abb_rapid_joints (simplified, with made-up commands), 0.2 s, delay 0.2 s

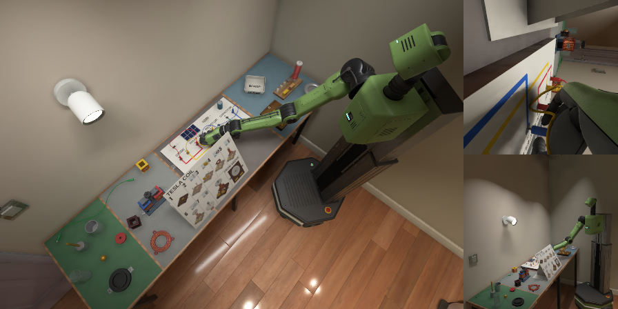R joints 33 6 43 -11 -64, 732 -269 43, 58 -62 -53, 73 68 1, 11, tips 17 28 107, 17 65 108, 6 43 74, -10 40 66. Torso joints 722. Base. Camera 702 442 1238, -9 -43 -90, -98 18 1
MoveAbsJ [33.3,5.6,43.1,-11.4,-64.0], v10, fine, tool0;
g_MoveTo 10.6;
Set_thumb [17.1,28.5,106.9];
Set_index [17.5,65.0,107.6];
Set_middle [6.4,43.1,74.4];
Set_ring [-9.9,39.9,65.8];
Set_torso [722.3];
Set_base [0.0,0.0,0.0];

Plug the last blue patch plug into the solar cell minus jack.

MoveAbsJ [33.8,5.6,42.6,-11.4,-64.1], v10, fine, tool0;
g_MoveTo 10.5;
Set_thumb [17.2,28.1,106.7];
Set_index [17.4,64.7,107.6];
Set_middle [6.3,43.3,74.7];
Set_ring [-9.9,40.1,65.7];
